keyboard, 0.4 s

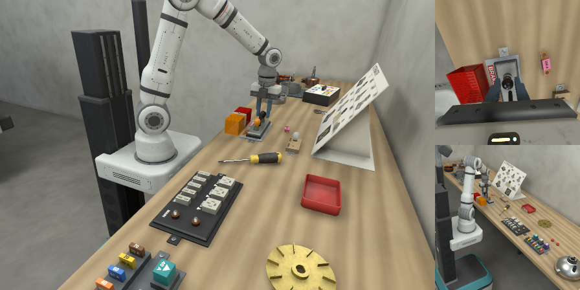R 199 364 989, 0 100 0, 89 0 -45, 30. Base. Camera 423, 2 46 89, 100 -3 0

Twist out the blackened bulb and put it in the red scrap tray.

> f1 x10
